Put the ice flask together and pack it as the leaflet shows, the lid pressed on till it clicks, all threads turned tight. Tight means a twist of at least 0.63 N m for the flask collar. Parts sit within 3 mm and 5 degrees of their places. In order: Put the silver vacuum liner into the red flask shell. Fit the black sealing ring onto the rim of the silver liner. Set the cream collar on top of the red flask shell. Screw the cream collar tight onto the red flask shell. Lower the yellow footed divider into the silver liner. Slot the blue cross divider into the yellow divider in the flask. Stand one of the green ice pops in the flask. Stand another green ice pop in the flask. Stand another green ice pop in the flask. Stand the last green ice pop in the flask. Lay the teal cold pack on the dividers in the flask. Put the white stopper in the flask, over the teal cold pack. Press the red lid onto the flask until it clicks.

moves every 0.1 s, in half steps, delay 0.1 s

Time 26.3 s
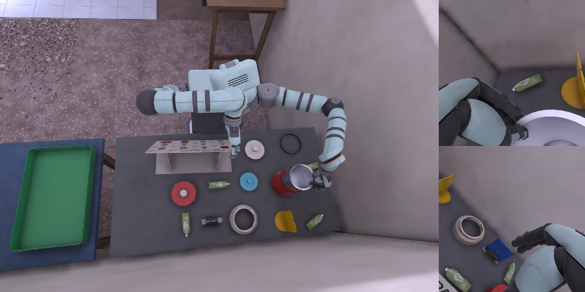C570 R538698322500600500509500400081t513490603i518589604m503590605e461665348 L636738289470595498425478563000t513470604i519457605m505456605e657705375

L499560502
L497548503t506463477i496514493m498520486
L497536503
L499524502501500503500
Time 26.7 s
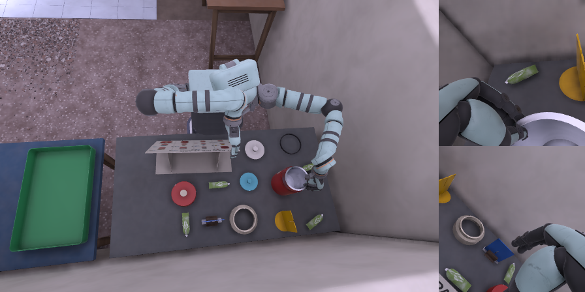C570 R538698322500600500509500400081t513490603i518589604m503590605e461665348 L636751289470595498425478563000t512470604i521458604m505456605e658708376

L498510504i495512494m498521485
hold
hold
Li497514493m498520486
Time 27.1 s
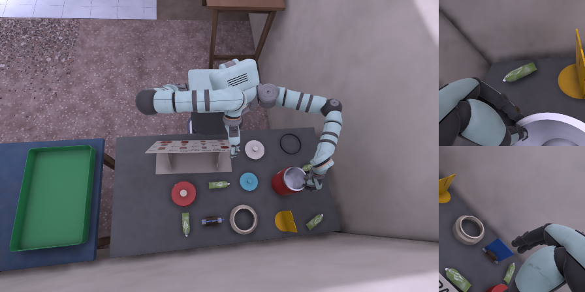C570 R537698322500600500509500400081t513490603i518589604m503590605e461665348 L636752289469595497426477563001t512470604i518457604m505456605e658708376

L499496502
hold
hold
hold
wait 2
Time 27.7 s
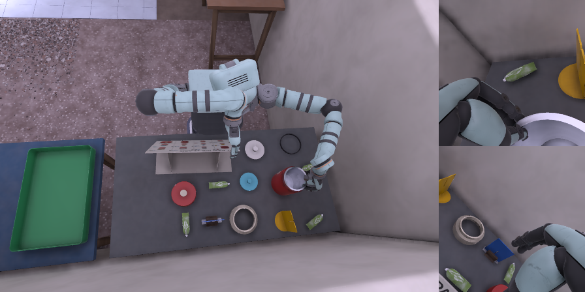C570 R538698322500600500509500400081t513490603i518589604m503590605e461665348 L636752289469595498425477563000t512470604i520458605m505456605e658708376

hold
L497494501
hold
hold
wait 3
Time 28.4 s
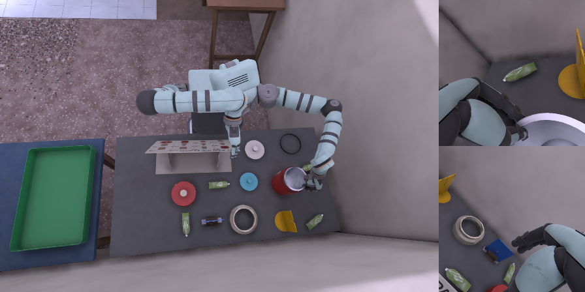C570 R538698322500600500509500400081t513490603i518589604m503590605e461665348 L636752289469595498426477563000t512470604i520458605m505456605e658708376

L498496504500500500500t503477490i498507497m499512493
Lt500498500i500501500m500501500
Lt500501500i500499500m500499500
Lt500501500i500499500m501498500
Lt500501499i500498499m500497500
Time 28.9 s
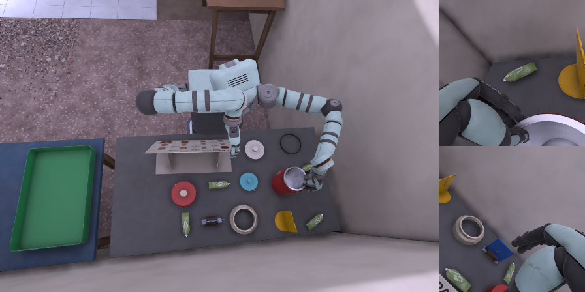C570 R538698322500600500509500400081t513490603i518589604m503590605e461665348 L636752289469595498426477563004t512472604i520456605m505455605e658708376

Lt500502499i500497499m500496500
Lt501507500i501490500m500489501
Lt501508501i500487501m500485501
Lt501505501i500490501m500485501
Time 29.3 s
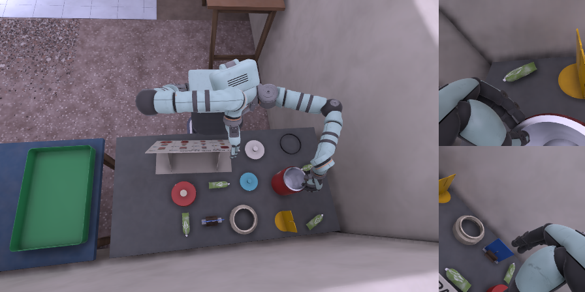C570 R537698322500600500509500400081t513490603i518589604m503590605e461665348 L636751289469595498426477563017t512477604i520448605m505447605e658708376

Lm500491500
Lm500499500
Li500499500m500503500
L497490501
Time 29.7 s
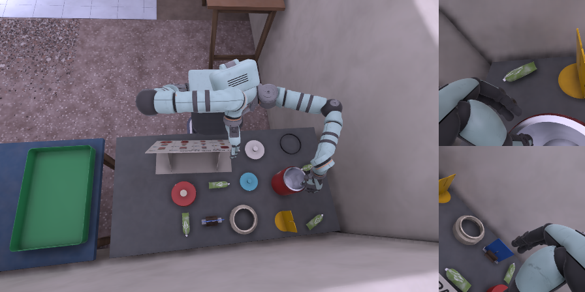C570 R538698322500600500509500400081t513490603i518589604m503590605e461665348 L636752289469595498426477563025t513479605i520443605m505440605e658708376

L497478501498500499500
L497464501m500501500
L497452503
L497442503
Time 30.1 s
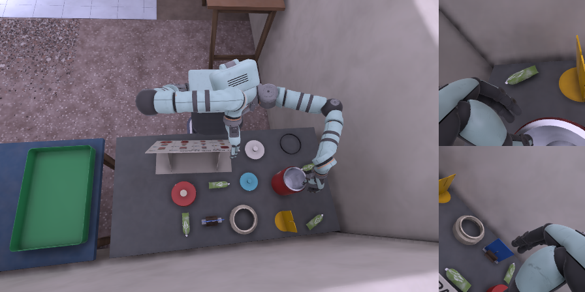C570 R538698322500600500509500400081t513490603i518589604m503590605e461665348 L636745289469595497426478563025t513479605i520442605m505442605e658707376

L497438501
L497444501
L497456503
L497470503
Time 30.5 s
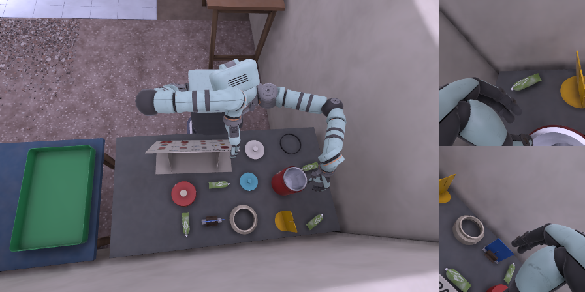C570 R538698322500600500509500400081t513490603i518589604m503590605e461665348 L636734289469595497425477563025t513479605i520442605m505442605e657704375

hold
hold
L499496502
hold
B500499503
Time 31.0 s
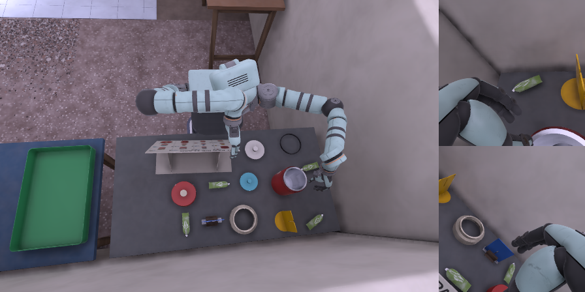C570 R538698322500600500509500400081t513490603i518589604m503590605e461665348 L636732289469595497426478563025t513479605i520442605m505442605e656704374

B498497511
B496493523
B494489536
B492485548
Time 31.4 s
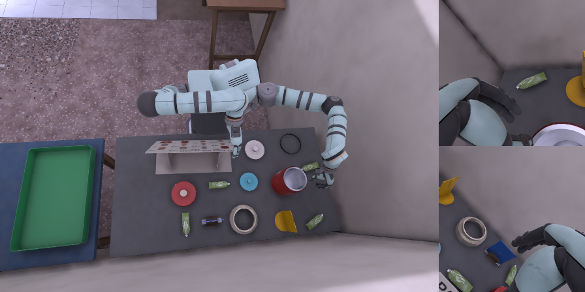C570 R541698323499600500514500401081t513490603i518589604m503590605e463665345 L641733295469595496422477559025t513479605i520442605m505442605e656704384

B490482557
B489480565
B488479570
B488478573
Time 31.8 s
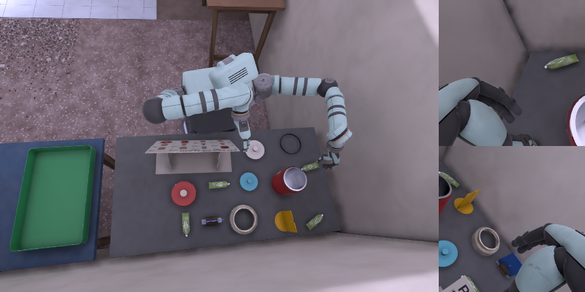C570 R550698331500600500532500405081t513490603i518589604m503590605e471665337 L653732322471595490413478544025t513479605i520442605m505442605e652704414

B488477574
B489477571
B489479567
B490482560
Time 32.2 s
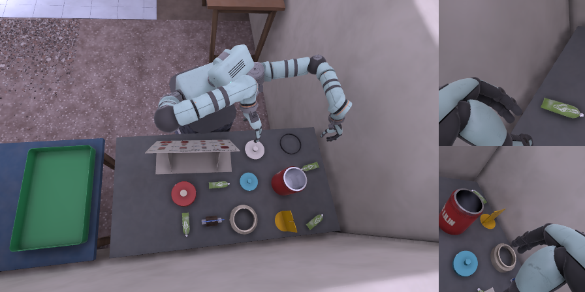C570 R559698342500600500552500415081t513490603i518589604m503590605e480665330 L662732356474595484405478523025t513479605i520442605m505442605e641704444

B491484551
B493487541
B495491529
B498496516
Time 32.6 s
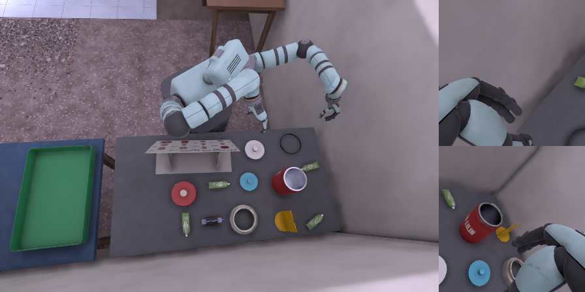C570 R564698350500600500564500423081t513490603i518589604m503590605e487665327 L664732379476595480403478509025t513479605i520442605m505442605e631704461

hold
hold
hold
hold
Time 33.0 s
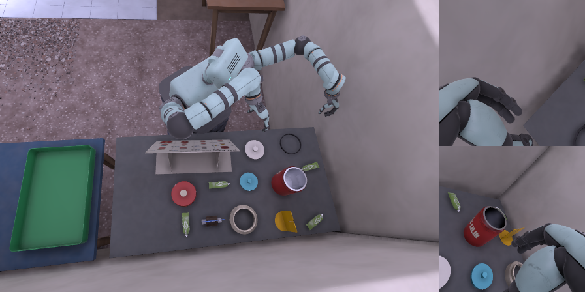C570 R565698351500600500565500424081t513490603i518589604m503590605e488665327 L664733381476595480403477507025t513479605i520442605m505442605e631704462

hold
hold
hold
hold
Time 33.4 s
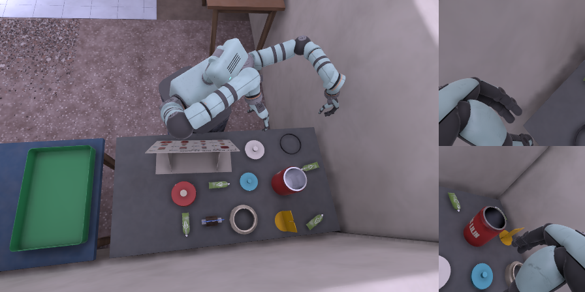C570 R565698351500600500565500424081t513490603i518589604m503590605e488665327 L664732382477595480403478507025t513479605i520442605m505442605e631704462

Li500499500m500501500
Lt500506501i499492502m500507496
Lt500517502i497481502m499518483
Lt500526500i495474500m499519469
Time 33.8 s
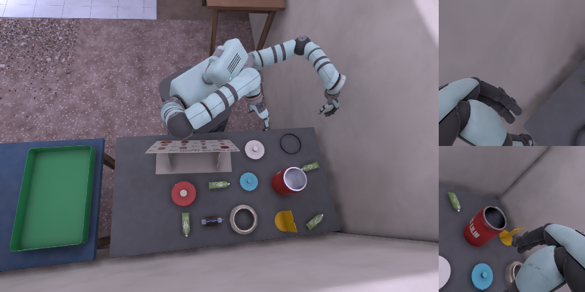C570 R565698351500600500565500424081t513490603i518589604m503590605e488665327 L664732381477595480403478507027t513482605i520438606m505446603e631704462

Lt500526498i494477497m500513467
Lm501505476
Lm501501486
Li499498499
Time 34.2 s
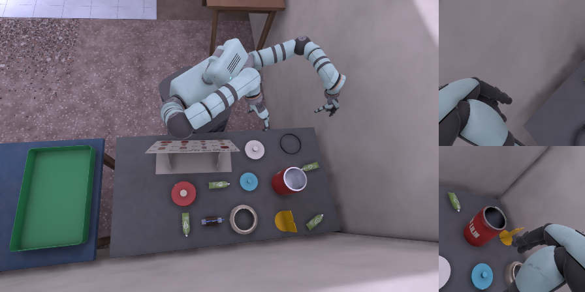C570 R565698351500600500565500424081t513490603i518589604m503590605e488665327 L664732381477595480403478507057t513507604i514413605m504463569e631704462

hold
L490502499t500494501i499505501
L480514493503502496500t500491499i499509497
L467526486505504493500t500487494i500512491
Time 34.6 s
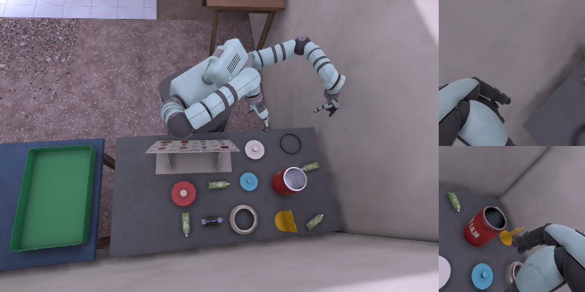C570 R565698351500600500565500424081t513490603i518589604m503590605e488665327 L663733381477595480403478507055t513507604i513416606m505463563e631704463

L452540481507504492500t500486488
L441552476507506492500t500489488i500509488
L433562471508506489500t501489492i501509493
L427568468509506488500t501489496i501510496
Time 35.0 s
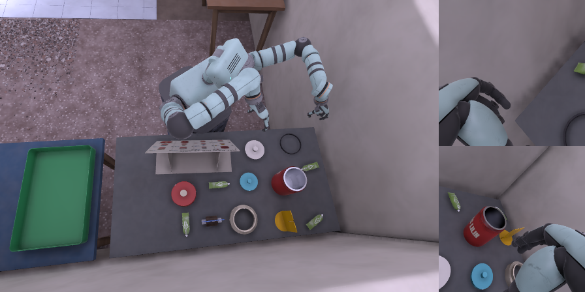C570 R565698351500600500565500424081t513490603i518589604m503590605e488665327 L652744376483598486402484510032t513491593i513430594m505463563e632706459

L424572467511508487500t501490498i501509498
L426572466511508487500t501490499
L427570468509506488500i501505500
L431564472508504491500i501505500
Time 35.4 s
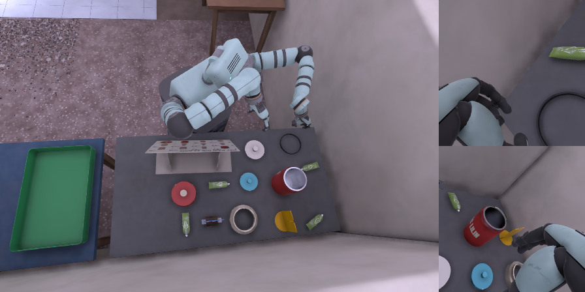C570 R565698351500600500565500424081t513490603i518589604m503590605e488665327 L637761369493600494401494515015t514480591i514440591m505463563e635710446

L442554475507504492500t500503499i501505498m500500499
L454540480505504493500t500505500i500501500
L465528487504502495500t500499500i500501500
L477516492503502496500t500497500
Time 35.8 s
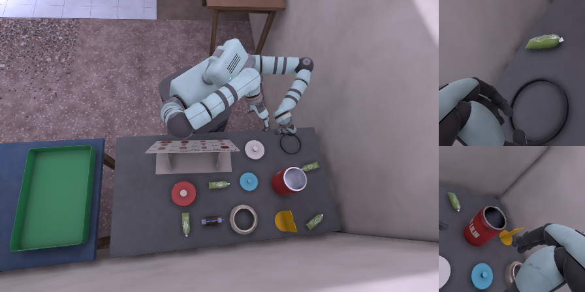C570 R565698351500600500565500424081t513490603i518589604m503590605e488665327 L626773364499600499402499517014t514480590i515444591m505463562e634713434

Lt500496500
Lt500492497i501509497m500500499
L498496501t500499500i500500501m500500501
Lm500500501
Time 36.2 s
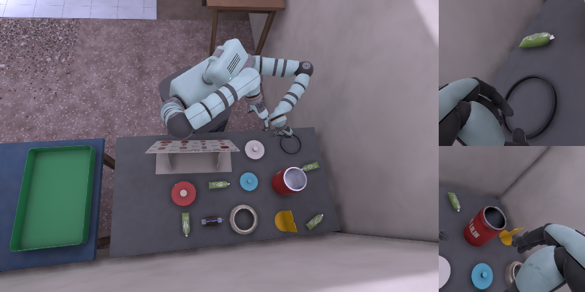C570 R565698351500600500565500424081t513490603i518589604m503590605e488665327 L624775364500600500402500518006t514474589i515448590m505463562e634713432

hold
hold
L500498500
hold
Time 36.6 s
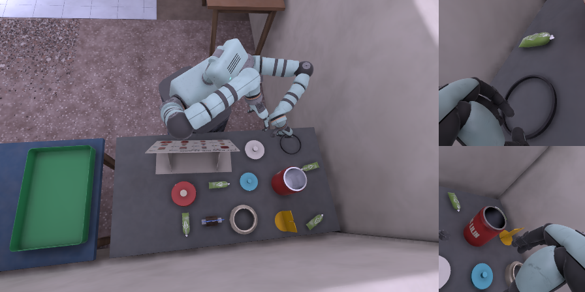C570 R565698351500600500565500424081t513490603i518589604m503590605e488665327 L624775363500600500402500518009t514476590i515445592m505463563e634714432

L498496501
hold
hold
L503514501
L509534500
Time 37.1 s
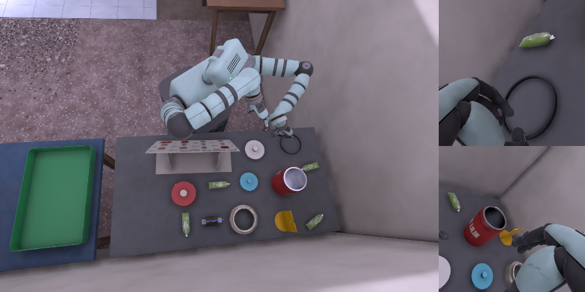C570 R565698351500600500565500424081t513490603i518589604m503590605e488665327 L624776363500600500402500518009t514476590i515445592m505463563e635714432

L512550498
L513556495
L508552498
L504542500
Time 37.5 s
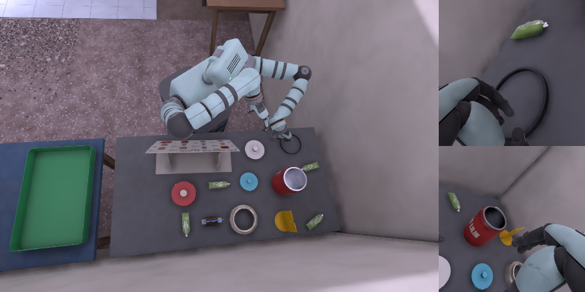C570 R565698351500600500565500424081t513490603i518589604m503590605e488665327 L627788363500600500402500518009t514476590i515445592m505463563e635722431

L500534500
L498526501
L498514501
hold
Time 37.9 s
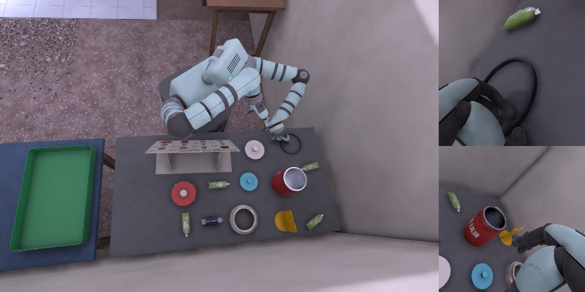C570 R565698351500600500565500424081t513490603i518589604m503590605e488665327 L628795362500600500402500518009t514476590i515445592m505463563e636726430

hold
Lt500497500i500503500
Lt500495500i500505500
hold
Li500504500
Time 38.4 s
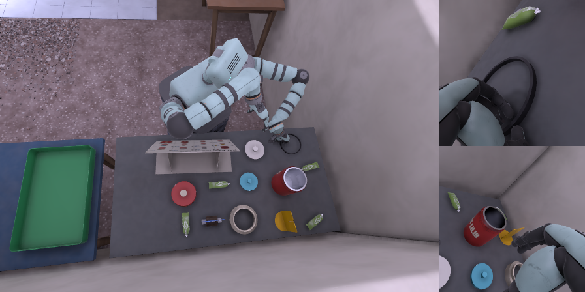C570 R565698351500600500565500424081t513490603i518589604m503590605e488665327 L628795362500600500402500518005t514473590i515448591m505463563e636726430

Li500504500
Li500504501
Lt500498500i500504501
Lt500497500i500504500
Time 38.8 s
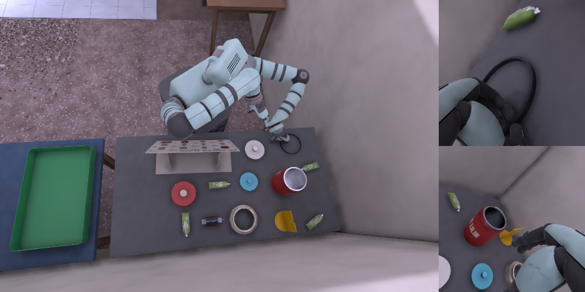C570 R565698351500600500565500424081t513490603i518589604m503590605e488665327 L628795362500600500402500518001t514471590i515452591m505463563e636726430

Lt500496500i500505500
Lt500496500
Lt500499499i500502499m500500499
Lt501496497i501504497m500500497
Lt501493495i501506495
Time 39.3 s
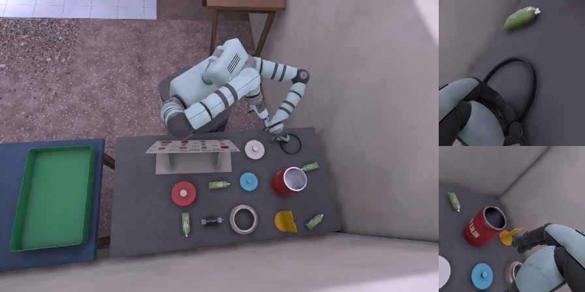C570 R565698351500600500565500424081t513490603i518589604m503590605e488665327 L628795362500600500402500518000t514469590i516455591m505463562e636726430

Li501506496m500500497
Li501507497m500500497
Lt501493497
Lm500500497
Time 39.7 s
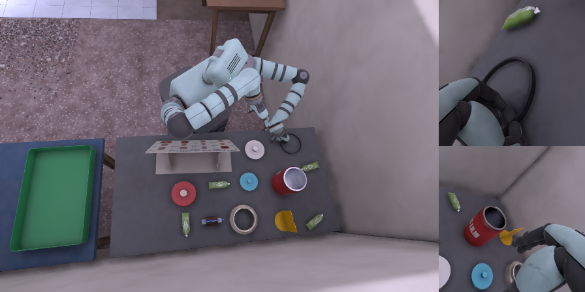C570 R565698351500600500565500424081t513490603i518589604m503590605e488665327 L628795362500600500402500518000t514469590i516456591m506463558e636726430

L498494501
L498478501500504500500
L497458499500510500500m500500498
L497436499500520500500
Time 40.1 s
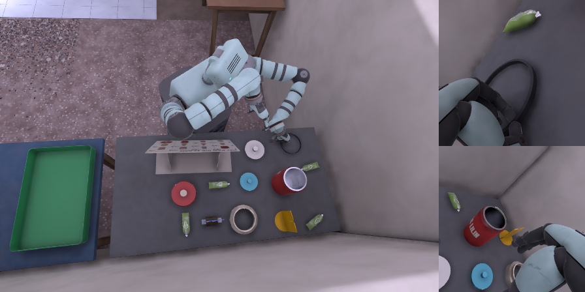C570 R565698351500600500565500424081t513490603i518589604m503590605e488665327 L628790362500600500402500522000t514469590i516456592m506463556e636724432

L497418499500532500500
L498404497500542500500m500500498
L498394497500546500500
L498392497500546500500
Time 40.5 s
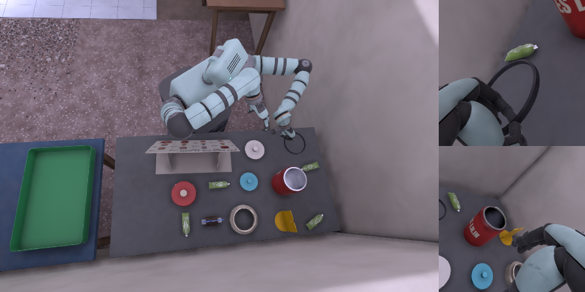C570 R565698351500600500565500424081t513490603i518589604m503590605e488665327 L628770362500600500413500549000t514469590i516456592m506463554e636715442

L497390495500548500500
L498394492500548500500
L498402488500548500500
L499420470500548500500
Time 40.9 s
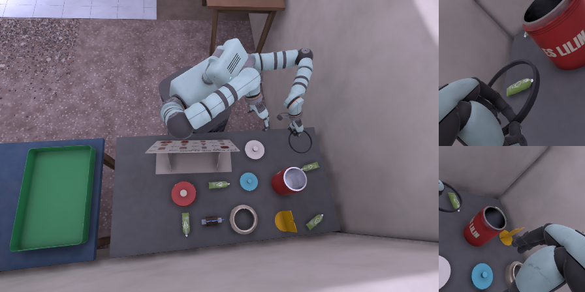C570 R565698351500600500565500424081t513490603i518589604m503590605e488665327 L628748360500600500437500577000t514469590i516456592m506463553e634708450

L498442451500548500500
L496468429500548500500e503504443
L497486412500548500500e501514424
L495494406499548498500
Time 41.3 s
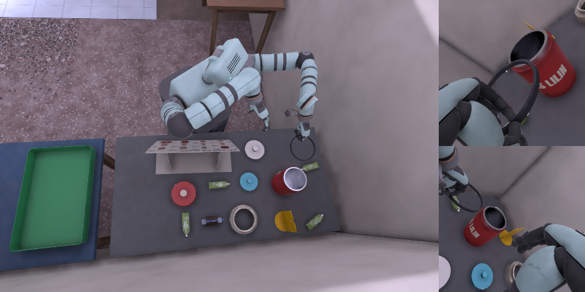C570 R565698351500600500565500424081t513490603i518589604m503590605e488665327 L628739345499600501469499595000t514469590i516456592m506463553e634709439

L496498403499548498500
L496500403499548498500
L496502408497544499500
L496512424497536499500
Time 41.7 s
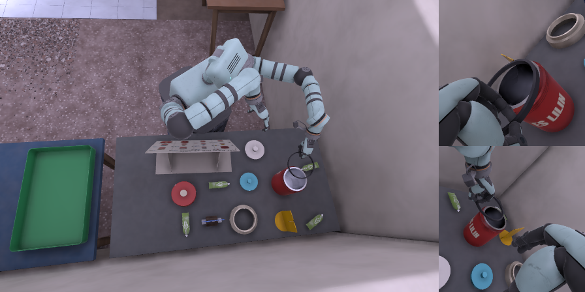C570 R565698351500600500565500424081t513490603i518589604m503590605e488665327 L628739323499600500504500600000t514469590i516456592m506463553e630715417

L496522445499526498500
L495528466499514498500
L497528483
L500516496
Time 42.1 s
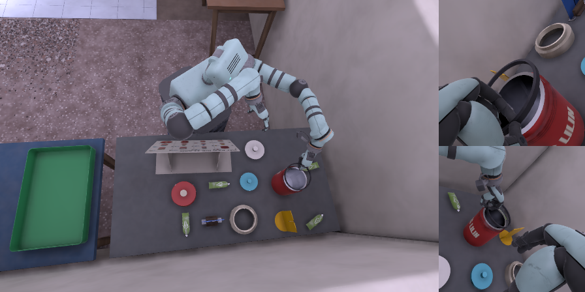C570 R565698351500600500565500424081t513490603i518589604m503590605e488664327 L627745314499600500517500599000t514469590i516456592m506463553e626719408

hold
hold
hold
L496496489508500498500
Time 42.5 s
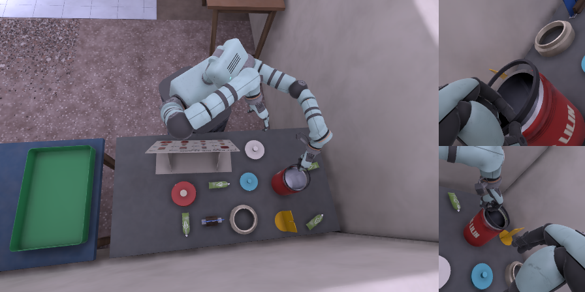C570 R565698351500600500565500424081t513490603i518589604m503590605e488664327 L627746314499600500517500599000t514469590i516456592m506463553e626720408

L495496480513500499500i502507495m500499499
L494502485509500500500
L494508497
L497510504t502493497i499508495
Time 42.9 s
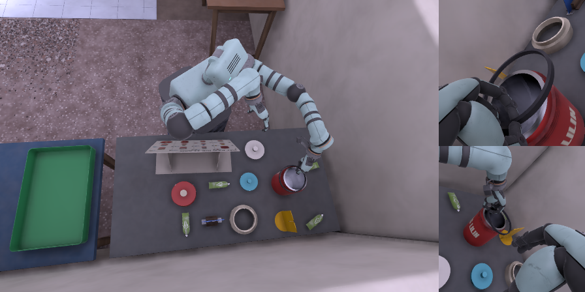C570 R564698350500600500565500424081t513490603i518589604m503590605e488665327 L627747311500600507517493598000t514468590i520457591m506462552e623719401

L500510504
L500506509
L499500514
L500498516
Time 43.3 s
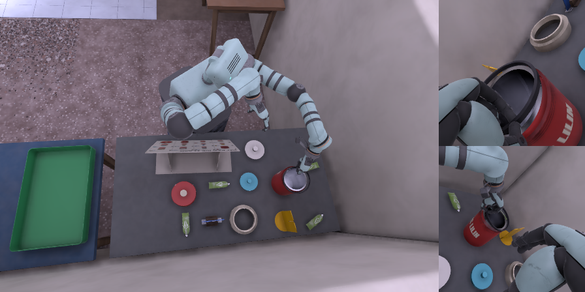C570 R565698351500600500565500424081t513490603i518589604m503590605e488665327 L627749313500600506517494598000t514469590i516456592m506462552e624720403

L500498516
L500500512498500501500
L498504505496500500500
L499506503494500501500
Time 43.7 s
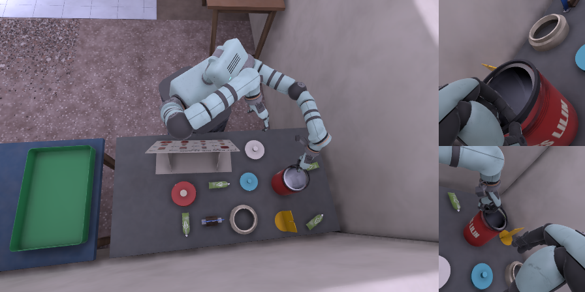C570 R564698350500600500565500424081t513490603i518589604m503590605e488665327 L628750315500600505517495598000t514469590i516456592m506462552e626721406

L499506503494500501500
L499506503494500501500
L497504504494500501500
L497502504496500500500
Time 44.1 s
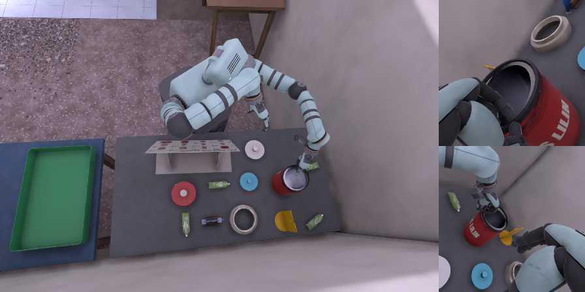C570 R565698351500600500565500424081t513490603i518589604m503590605e488665327 L628752315499600500517500599000t514469590i516456592m506462552e627723409

hold
hold
hold
hold
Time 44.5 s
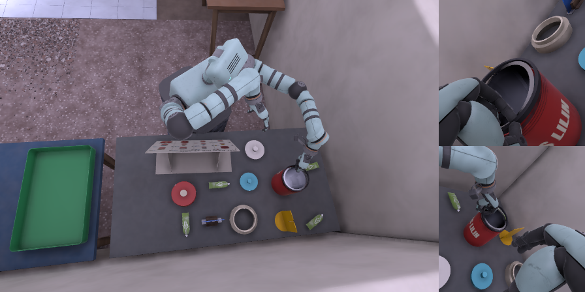C570 R565698351500600500565500424081t513490603i518589604m503590605e488664327 L628752315499600499517501599000t514469590i516456592m506462552e628724409

hold
L497498504
hold
hold
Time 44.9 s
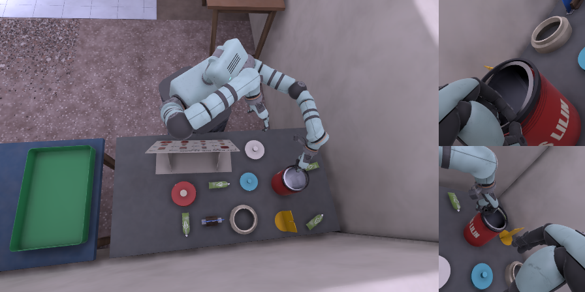C570 R565698351500600500565500424081t513490603i518589604m503590605e488665327 L627752315499600499517501598000t514469590i516456592m506462552e628724409

hold
Lt501496499i501504498
Lt499500500i500501500
Lt500501500i500499500
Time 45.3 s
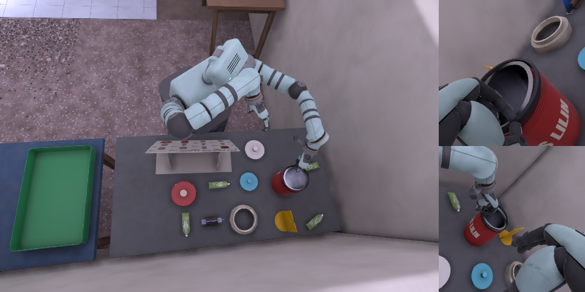C570 R565698351500600500565500424081t513490603i518589604m503590605e488664327 L627752315499600499517501598000t514469591i516456592m506462552e628724409

Lt500502500i500498500
Lt501503499i500498499
Li499497499
Lt500507501i499491499m500501504
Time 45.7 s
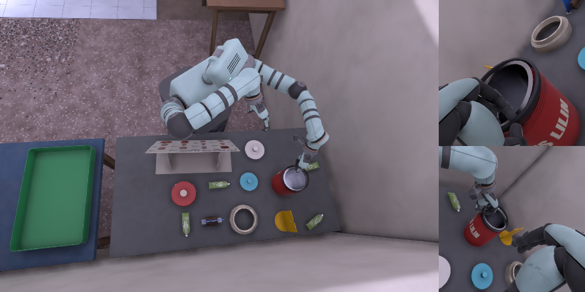C570 R565698351500600500565500424081t513490603i518589604m503590605e488665327 L628753315499600499517501599002t515471590i516452592m506462552e628724409

Lt500505500i499490499m500502506
Lm500501507
Lt500501500i500498500m500501506
L498488501m500500504
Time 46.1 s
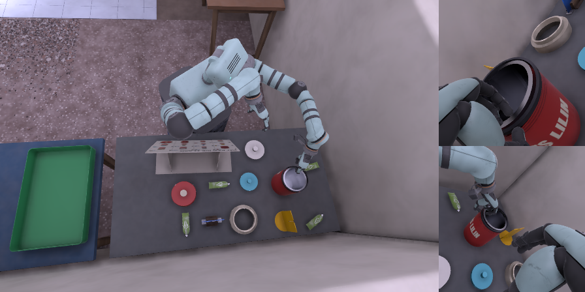C570 R565698351500600500565500424081t513490603i518589604m503590605e488665327 L628752315499600499517501599010t515476590i515443591m506464559e628724409

L498474501m500500503
L497458502i500501500
L497448502
L497442502
